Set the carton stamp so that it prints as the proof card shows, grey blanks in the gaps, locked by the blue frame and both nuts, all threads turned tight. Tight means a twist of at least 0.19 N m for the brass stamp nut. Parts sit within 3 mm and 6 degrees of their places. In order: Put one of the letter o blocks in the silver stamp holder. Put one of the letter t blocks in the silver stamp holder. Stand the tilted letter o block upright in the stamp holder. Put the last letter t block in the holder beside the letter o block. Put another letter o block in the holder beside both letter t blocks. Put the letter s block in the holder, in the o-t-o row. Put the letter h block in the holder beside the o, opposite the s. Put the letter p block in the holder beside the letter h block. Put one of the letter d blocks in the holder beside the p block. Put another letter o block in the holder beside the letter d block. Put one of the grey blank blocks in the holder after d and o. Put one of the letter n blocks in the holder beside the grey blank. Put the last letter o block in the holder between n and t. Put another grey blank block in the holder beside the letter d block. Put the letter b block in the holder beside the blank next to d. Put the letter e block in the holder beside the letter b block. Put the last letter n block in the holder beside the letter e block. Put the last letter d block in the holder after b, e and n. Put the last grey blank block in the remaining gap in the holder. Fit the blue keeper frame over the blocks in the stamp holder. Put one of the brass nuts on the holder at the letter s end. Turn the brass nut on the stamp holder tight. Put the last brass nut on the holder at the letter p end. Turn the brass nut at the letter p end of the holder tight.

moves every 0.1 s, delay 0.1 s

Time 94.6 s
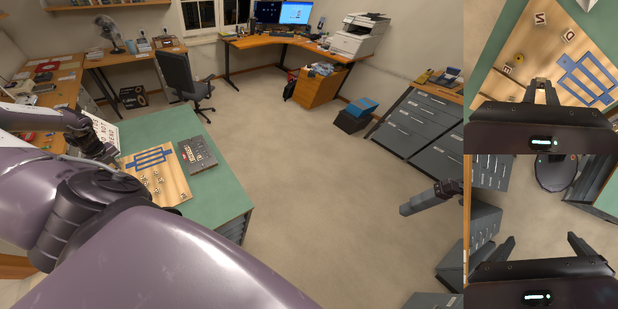C550 R598575268500600500418500558110e604498192 L378649353500600500532499595018e395534295 E535550

L548499531500450500500
L547498530500449500500
L547497529500449499500
L548498529500449499500
L548498530500449500500
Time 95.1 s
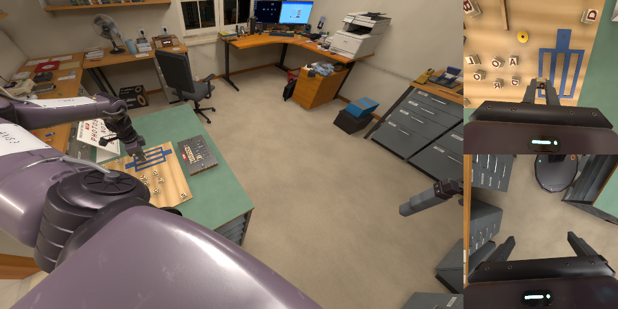C550 R597575268500600500418500558110e604498191 L404649370500600500442500581018e397546305 E535550

L548498530500449500500
L548498530500449500500
L547498530500450500500
L546498528501452500500
L540499524501457500500e531517527
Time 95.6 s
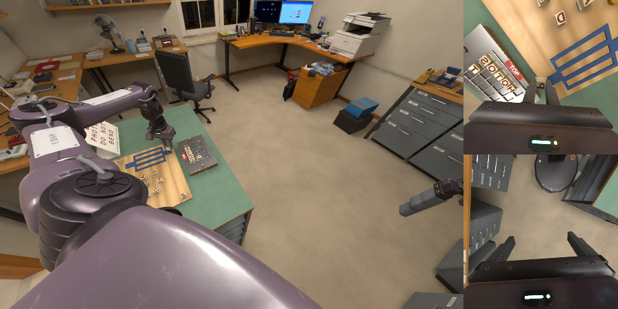C550 R597575268500600500418500558110e604498191 L430648387500600500400500499018e410561320 E535550

L532500519500465500500
L521504513501477500500
L510508505501489500500
L503505500500496500500
L500501498500499500500
